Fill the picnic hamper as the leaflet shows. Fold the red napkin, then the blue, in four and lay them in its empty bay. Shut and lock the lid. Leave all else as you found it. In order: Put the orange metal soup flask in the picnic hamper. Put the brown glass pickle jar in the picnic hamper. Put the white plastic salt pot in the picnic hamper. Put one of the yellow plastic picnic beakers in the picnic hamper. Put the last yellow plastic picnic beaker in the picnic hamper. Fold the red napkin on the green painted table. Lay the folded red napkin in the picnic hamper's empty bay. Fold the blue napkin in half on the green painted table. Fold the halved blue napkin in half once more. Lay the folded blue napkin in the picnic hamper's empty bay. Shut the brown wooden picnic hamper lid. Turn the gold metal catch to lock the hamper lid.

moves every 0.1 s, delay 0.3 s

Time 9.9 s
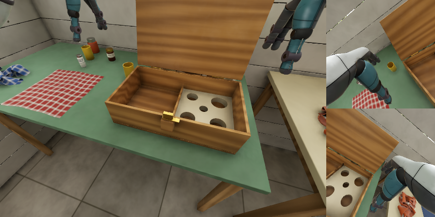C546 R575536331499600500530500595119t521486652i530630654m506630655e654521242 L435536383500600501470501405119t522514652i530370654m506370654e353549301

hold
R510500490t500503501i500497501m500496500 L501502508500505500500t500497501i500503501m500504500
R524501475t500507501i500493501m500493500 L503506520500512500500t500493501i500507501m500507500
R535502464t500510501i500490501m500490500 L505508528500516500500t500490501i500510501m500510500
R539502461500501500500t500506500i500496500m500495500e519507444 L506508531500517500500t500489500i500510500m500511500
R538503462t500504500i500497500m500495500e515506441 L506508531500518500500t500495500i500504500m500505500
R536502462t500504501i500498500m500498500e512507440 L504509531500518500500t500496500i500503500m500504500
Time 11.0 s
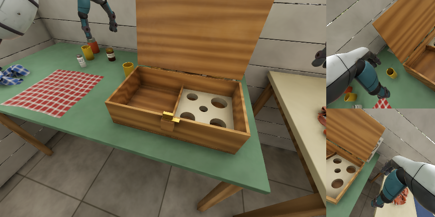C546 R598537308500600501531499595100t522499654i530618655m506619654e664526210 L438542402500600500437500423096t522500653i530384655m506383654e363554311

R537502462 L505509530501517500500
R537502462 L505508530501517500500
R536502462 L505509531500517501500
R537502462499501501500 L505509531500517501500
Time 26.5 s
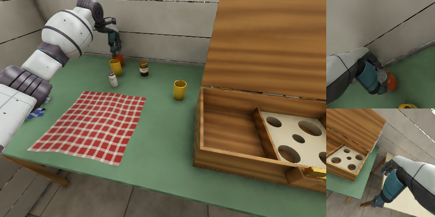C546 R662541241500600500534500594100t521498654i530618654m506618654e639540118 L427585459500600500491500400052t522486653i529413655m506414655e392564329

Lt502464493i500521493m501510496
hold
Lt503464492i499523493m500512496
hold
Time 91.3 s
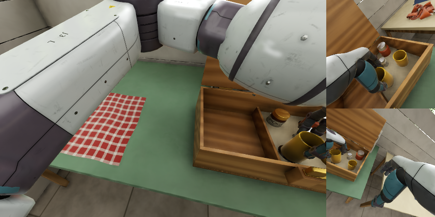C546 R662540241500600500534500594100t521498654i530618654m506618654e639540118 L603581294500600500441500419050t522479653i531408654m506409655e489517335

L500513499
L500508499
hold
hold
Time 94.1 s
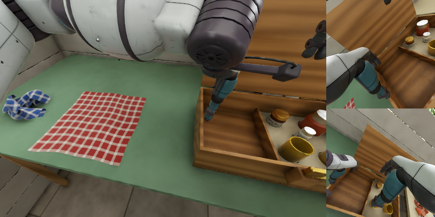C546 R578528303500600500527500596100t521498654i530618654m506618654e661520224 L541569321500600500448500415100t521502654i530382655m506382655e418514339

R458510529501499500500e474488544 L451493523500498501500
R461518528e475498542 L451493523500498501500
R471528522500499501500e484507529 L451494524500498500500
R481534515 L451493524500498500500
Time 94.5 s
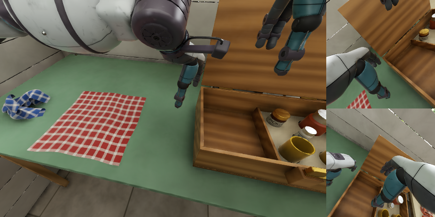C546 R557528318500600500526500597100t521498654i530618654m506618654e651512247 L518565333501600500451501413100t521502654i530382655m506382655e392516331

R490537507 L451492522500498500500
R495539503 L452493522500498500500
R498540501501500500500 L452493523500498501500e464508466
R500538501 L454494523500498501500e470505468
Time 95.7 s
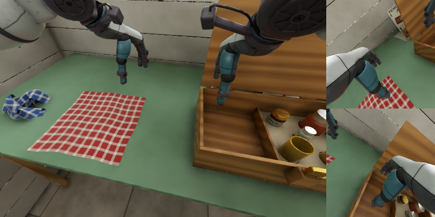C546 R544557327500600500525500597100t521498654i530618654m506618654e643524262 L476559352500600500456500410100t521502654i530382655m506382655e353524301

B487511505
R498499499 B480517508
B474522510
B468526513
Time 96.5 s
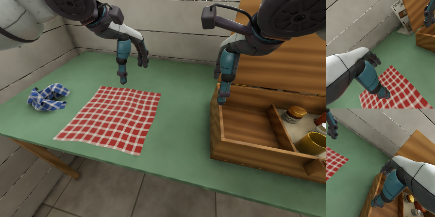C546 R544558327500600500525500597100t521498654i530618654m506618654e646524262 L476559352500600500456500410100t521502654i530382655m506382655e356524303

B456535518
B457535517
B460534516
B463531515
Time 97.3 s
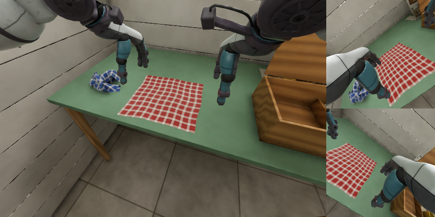C546 R544557327500600500525500597100t521498654i530618654m506618654e646524262 L476559352500600500456500410100t521502654i530382655m506382655e356524303

B491507504
hold
hold
hold
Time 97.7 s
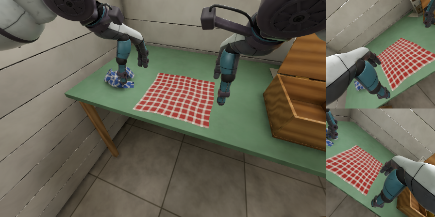C546 R544557328501600500525500597100t521498654i530618654m506618654e645524263 L476559353501600500456500410100t521502654i530382655m506382655e354524302

hold
hold
hold
hold
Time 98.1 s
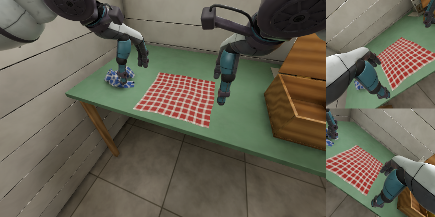C546 R544558327500600500525500597100t521498654i530618654m506618654e643524262 L476559352500600500456500410100t521502654i530382655m506382655e352524300

hold
R506500515 L506500516
R511500530 L512500531
R514501538 L516501539
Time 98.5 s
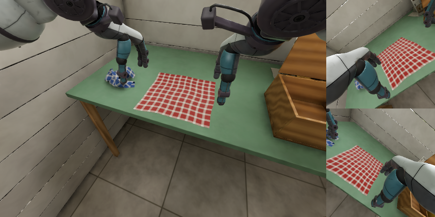C546 R544557327500600500525500597100t521498654i530618654m506618654e643524262 L476559352500600500456500410100t521502654i530382655m506382655e353524301

R514501538e497502504 L516502540500501500500e520497520
R513499537e497500504 L515500538e520496518
R512498533501501500500e497501505 L513499534e518495518
R508499521e498501503 L508499521e511498510
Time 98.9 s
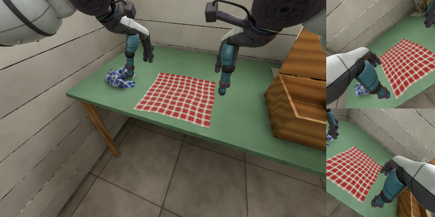C546 R549558339500600499525501597100t521498654i530618654m506618654e643526263 L481559365500600499456499410100t521502654i530382655m506381655e358524307

L503500508
hold
hold
hold
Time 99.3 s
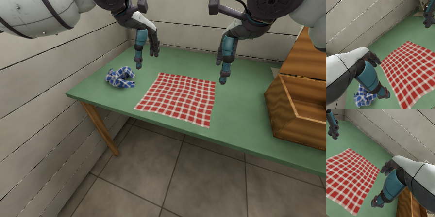C546 R553558351500600499526501597100t521498654i530618654m506618654e641526265 L485559377500600499455499411100t521502654i530382655m506381655e366522313

hold
hold
L500501500
hold
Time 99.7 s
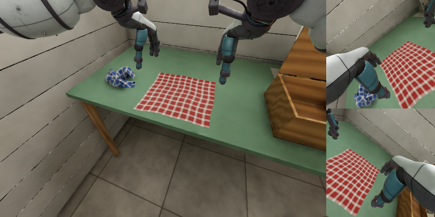C546 R553557351500600500526500597100t521498654i530618654m506618654e642526265 L485559377500600500455500411100t521502654i530382655m506381655e366523314

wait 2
R501519509500501500500i500498500m500498500 L503519507500498500500i500501500m500501500
R502537517500502500500t500504500i500494500m500495500 L506537514500496500500t500497500i500504500m500504500
R503548522500503500500t500507500e496523507 L508548518500496501500t500494500i500504500
R503546523501503500500t500505500i500494500m500495500e496521506 L508547518500496500500t500492500i500504500m500504500e510513510
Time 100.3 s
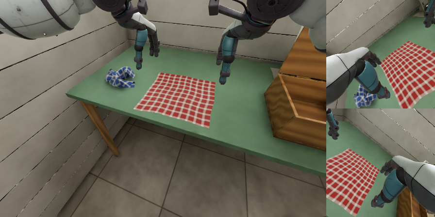C546 R553557351500600500526500597100t521498654i530618654m506618654e642526265 L485559377500600500455500411100t521502654i530382655m506381655e366523314

R502545520502502500500t500503500i500496500m500495500e496522506 L507545516500495500500t500498500i500504500m500505500e511513508
R502544519502503500500t500503500e495523506 L506544515501495500500t500498500i500504500e510515509
R502544518m500498500e494523506 L506545514501496500500t500502500i500499500m500500499e510516509
R502544517501502500500t500505500i500495500m500498500e494522505 L506544513501497499500t500496500i500502500m500500499e510516508
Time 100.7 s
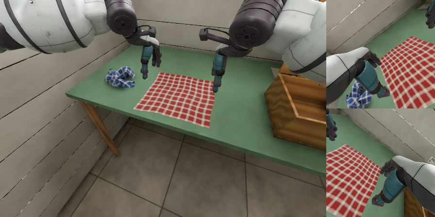C546 R554575359500600500529500596089t521503654i530612654m506613654e640534267 L488577383500600499460499408090t522496654i530386655m506385655e369528317

R501539511t500499500i500499500m499500500e497518502 L503538508501498500500t500502500i500501500m500501500
R500531504t500501500i500499500m500499500 L501530502t500498500i500503500m500503501
R500521500t500499500i500502500m500501500 L500521499t500498500i500502500m500502500
R500514499i500502500 L500513499t500490500i500506500m500503500
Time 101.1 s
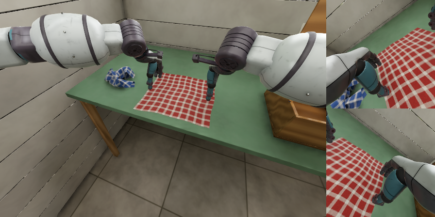C546 R555594367501600501533499595082t521507654i530608654m506609654e637544270 L491596389500600499466499406087t522495654i530388655m506388654e374534321

R500508500 L500508500t500501499i500500499m500501500
L500507500499500500500t500501500i500501500
Lt500495500i500504500m500504500
Lt500492500i500506500m500504500
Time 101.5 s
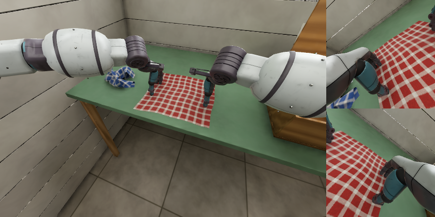C546 R555603368501600501533499594081t521507654i530608654m506609654e637549271 L491604390500600500467500406082t522493654i530391655m506391654e375539322

Lt501494500i500504500
Lt501496500
Li500502500m500502500
R501501502 Lt501498500
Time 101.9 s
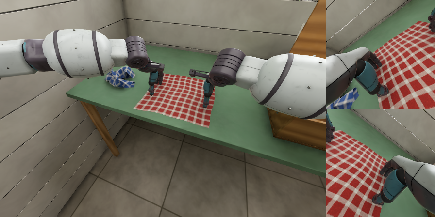C546 R555605368501600502533498594082t521507654i530609654m506609654e637550271 L492605391500600501467501406077t521492653i530395654m505393654e375539322

Lm500502501
Lt501499500
hold
hold
R500503501
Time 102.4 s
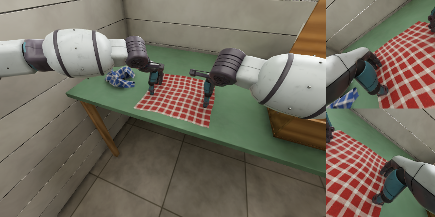C546 R555605368501600502533498594082t521507654i530609654m506609654e637550271 L492605391500600501466501406074t521491653i530396654m505396654e375539322

R500504501
hold
hold
hold
R500502501t500500499
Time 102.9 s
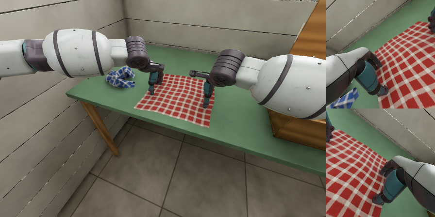C546 R555605368500600501533498594082t521507653i530609654m506609654e637550271 L492605391500600501466501406074t521491653i530397654m505396654e375539322

R500503501
R499503501
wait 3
R500505501t501501501
R500506501
hold
R500507500
hold
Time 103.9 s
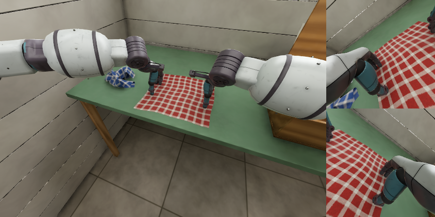C546 R555606369500600501533499594083t521506653i530609654m506609654e636551271 L492605391500600501466501406074t521491653i530397654m505396654e375539323

hold
Rt501503500i500496500m500496500 Lt500495500i500503500m500503500
Rt501505500i500495500m500495500 Lt501490500i500506500m500504500
Ri500495500m500495500 Lt501485500i500509500m500506500
Ri500495500m500495500 Lt501485500i500510500m500506500
Rt501505500i500495500m500495500 L499507501t501486499i500509500m500507500
Ri500495500m500495500 Lt501488498i500509499m500507499
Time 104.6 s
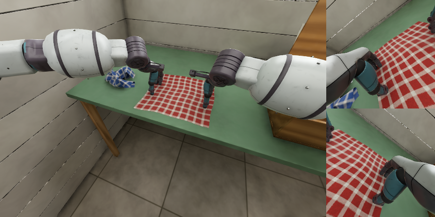C546 R555606368500600501533499594079t521507653i530606654m506607654e637551271 L492605391500600501466501406070t521488653i530399654m505397654e375539323

Rt501506500i500495500m500495500 Lt501489498i500509499m500507499
Ri500495500m500495500 Lt500492499i500510499m500507500
Rt500506500i500495500m500495500 Lt500494499i500508499m500506500
Rt500507500i500495500m500495500 Lt500495500i500507500m500505500
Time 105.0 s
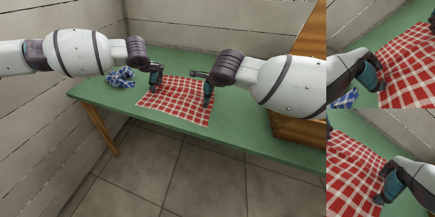C546 R555606368500600501533499594073t521508653i530601654m506602654e637551271 L492605391500600501467501406045t522472652i530408654m505406654e375539323

Ri500495500m500496500 Lt500494500i500506500m500505500
Rt501507500i500495500m500496500 Li500505500m500504500
Rt501507500i500495500m500496500 Lt500495499i500506499m500505500
Rt501507500i500495500m500496500 Lt500495499i500506499m500505500
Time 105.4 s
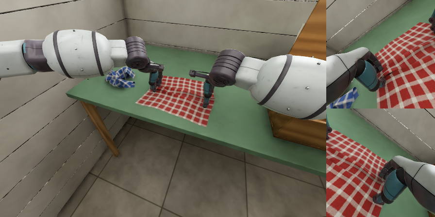C546 R555606368500600501533499594066t521510653i530596654m506596654e637551271 L491605391500600501467501406028t522464651i530417653m506414653e375539322

Rt501507500i500495500m500496500 Lt500495499i500505499
Rt501507500i500495500m500496500 Lt500496500i500504500m500503500
Rt501507500i500495500m500496500 Lt500496500i500504500m500503500
Rt500507500i500495500m500496500 Lt500496499
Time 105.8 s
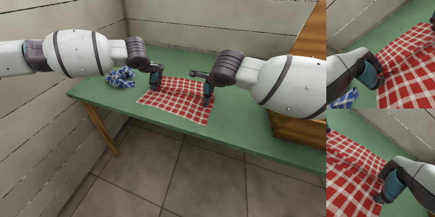C546 R555605368500600501533499594058t521513653i529591655m506591654e637551271 L491605391500600501467501406016t522458651i530423653m506420653e375539322

Rt500507500i500495500m500496500 Lt500496499i500504500m500503500
Ri500495500m500496500 Lt500496499i500504500m500503500
Rt501507500i500495500m500496500
Rt501507500i500495500m500496500 Lt500496500i500503500m500502500
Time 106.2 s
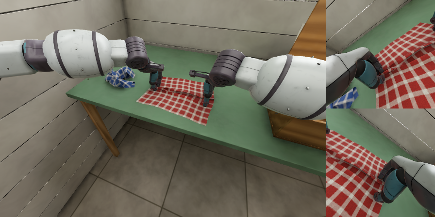C546 R555605368500600501533499594049t521516653i529586655m506586654e637551271 L491605391500600500467501406008t522454650i530428652m506424653e375539323

Rt501507500i500495500m500496500 Li500503499m500502500
Rt501507500i500495500m500496500 Lt500496499i500504499m500503500
Rt500507500i500495500m500496500 Lt500495499i500505499
Rt500508500i500495500m500496500 Lm500502500
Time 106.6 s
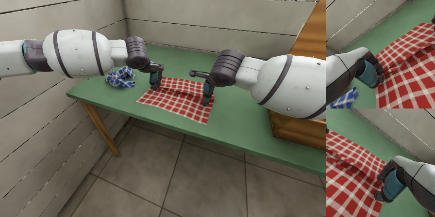C546 R555605368500600501533499594041t521519653i529581655m506580654e637551271 L492605391500600501467501406003t523452650i529430653m506427653e375539323

Ri500494500m500496500 Lt500495499m500502500
Rt501509500i500494500m500496500 Lt500494499i500505499m500502500
Rt501509500i500494500m500496500 Lt500494498i500506498
Rt501509500i500494500m500496501 Lt500493498m500502500
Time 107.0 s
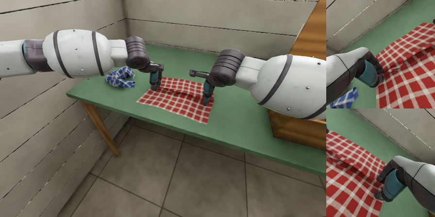C546 R555605368500600501533499594033t521522653i529575655m506575654e637551271 L492605391500600501467501406000t522451651i530431653m506430653e375539323

Rt501510499i500493499m500495500 Li500507498m500502499
Rt500511499i500493499m500495500
Rt500511499i500494499m500494499 Lm500502499
Rt501510500m500495500 Lt500492497
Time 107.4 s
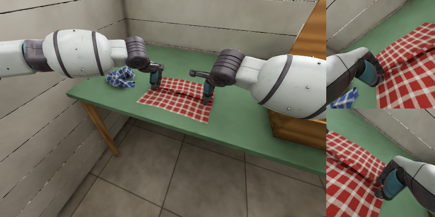C546 R555605368500600501533499594024t521526654i529569655m506571655e637551271 L491605391500600501467501406000t522451651i530432653m506432653e375539323

Rt501510500m500495500
Rt501511499m500496500
Rt501514499
Rt501514499
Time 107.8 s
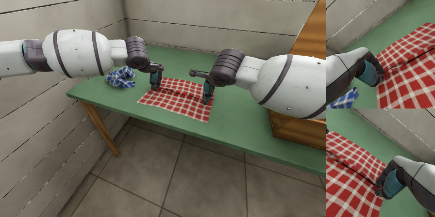C546 R555605368500600501533499594012t521530654i529561654m506564654e637551271 L491605391500600501467501406000t522451651i530432653m506433652e375539323

Rt501512499
Rt501514498
Rt501514498
hold
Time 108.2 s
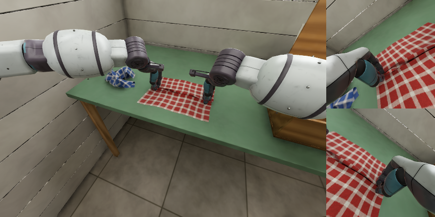C546 R555605368500600501533499594004t521536655i529560654m506561655e637550271 L491605391500600501467501406000t522451651i530432653m506433652e375539323

Rt501511497i500498499m500498499
Rt501516495i500493497m500497498
Rt502521493i500490496m500495497
Rt502521493i500490496
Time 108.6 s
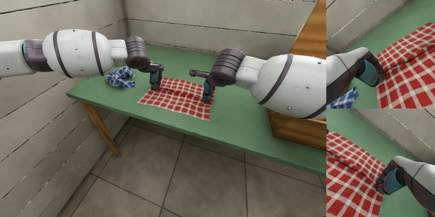C546 R555605368500600501533499594000t521542655i529562655m506561655e637550271 L491605391500600501467501406000t522451651i530432653m506433652e375539323

hold
hold
R501507502 L500505500
R501505501 L500503500
R501499503 L500497502
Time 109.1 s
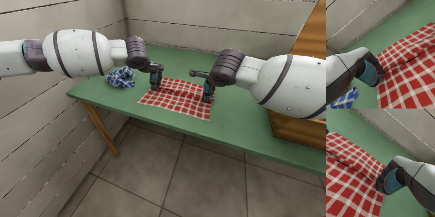C546 R555605368500600501533499594000t521543654i531561654m505560654e637551271 L491605391500600501467501406000t522451651i530432653m506433652e375539323

R502490505 L502487504
R501481506e499487503 L503478506t501492498e504489503
R501474507t502520494 L504473507e504486503
R501471508i498490496 L504471507e504487503
R501472509 L505472507i499507498e506490504
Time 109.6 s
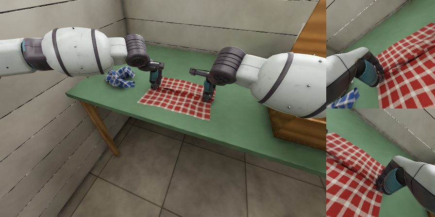C546 R555603369500600501533499594000t521543654i531561654m505560654e636550271 L492602391500600500467500406000t522450651i530432653m506433652e375538322

R501479508 L504478506m500501500e505492503
R500490503 Lt501492497
L500498501i500508497m500502500
hold
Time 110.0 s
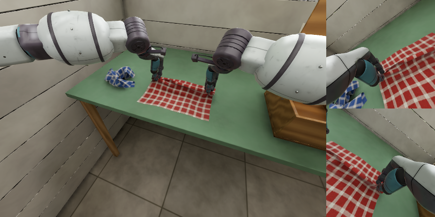C546 R556592372500600502533498594000t520545654i530562655m505560654e635543273 L493591394500600500467500406000t522450651i530432654m506434652e377533324

hold
hold
hold
R501499500
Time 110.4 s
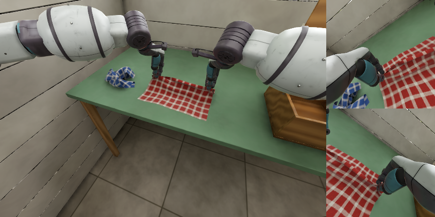C546 R556590373500600502533498594000t520545654i530562655m505560654e635542273 L494588395500600500467500406000t522450651i530433654m506435653e378532324

hold
R500499500
hold
hold
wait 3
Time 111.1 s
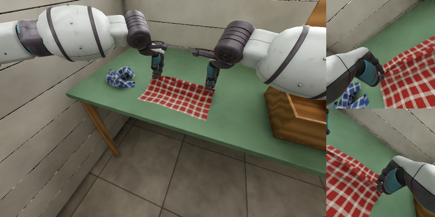C546 R556589373500600502533498594000t520545654i530562655m505560654e635542273 L494588395500600500467500406000t522450651i530433654m506435653e378532324

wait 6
R505485513 L505485513
R510469526 L510469527
R512461533 L512461534e523482513
R510466530 L511466530
R505473517e494485506 L506473517
R500486500 L499486500
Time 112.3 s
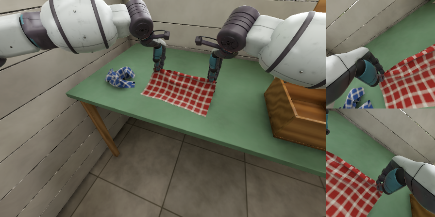C546 R559581380500600501533498594000t520545654i530562655m505560654e634539275 L496580402500600500467500406000t522450651i530433654m506435653e381530326

R494504480 L492504481
R489521467 L488520467
R488529464e511513488 L487529464
R489530465e511512488 L487530466
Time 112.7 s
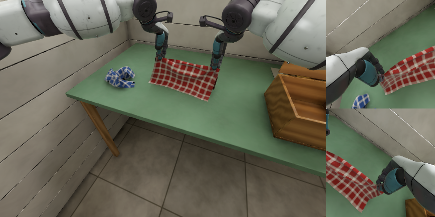C546 R560572385500600501533499594000t520545654i530562655m505560654e631533278 L498571406500600500467500406000t522450651i530433654m506435653e387525329

R489530466e509513489 L487531467e478509487
R490531467e508515490 L487530467e480509486
R490529468e507514491 L487529468e481510485
R490529467e506515491 L487529467e482511486
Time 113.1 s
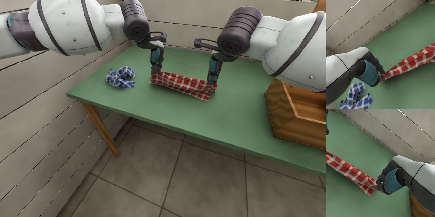C546 R555583370501600502533498594000t520545654i530562655m505560654e636538273 L492583392500600501467500406000t522450651i530433654m506435653e377530323

R491525468e505513492 L488525469e483509486
R492521470e504511493 L488521472e484508487
R493518472e504510494 L488518473e486507486
R493517473e503509494 L489516475e486506488
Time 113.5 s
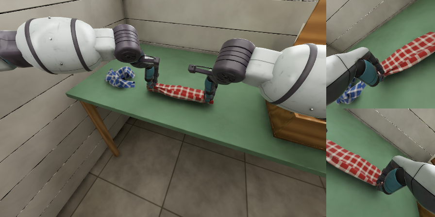C546 R551596356500600502533498594000t520545654i530562655m505560654e639545268 L487595378500600500467500406000t522450651i530433654m506435653e368534317

R495510483 L493510484e491502492
L497504495
hold
hold
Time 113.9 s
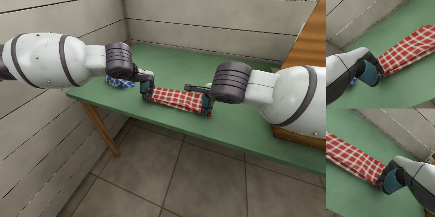C546 R547603344500600502533498594000t520545654i530562655m505560654e641549265 L482602367500600500467500406000t522450651i530433654m505435653e362537311

hold
L499499501
R501500500i499489496
R501500500t502508497i500499499m500506501 L499500501t501500500i500499500m500493502
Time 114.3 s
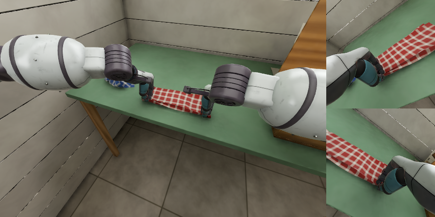C546 R547603343500600502533498594000t520545654i530562655m505560654e641550265 L482603366500600500466500406000t522450651i530433654m505435653e361537311

R501500499t501486500i500522503m500522502 L499500500t500520502i500480502m500479503
R500500499t501469500i500536501m500543503 Lt500535502i500472501m500465502
R499500499t500467500i500538501m501534501 L499499499t499533501i500469500m500473500
R499500499t500479499i500522497m501518498 Lm500483499
R499500498i500511497m500506498 L500499499
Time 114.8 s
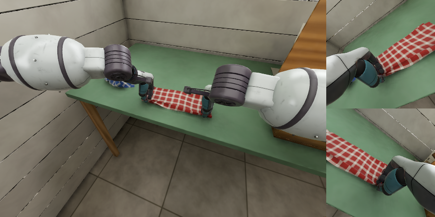C546 R547604343500600501533498594012t521540654i530570657m505574655e641550265 L482603366500600500466500406019t522460653i530422655m505420655e361537310

Rm500503499 L500500499
R499500498 L499500498
R498499493 L497500493
R496499488 L496499487
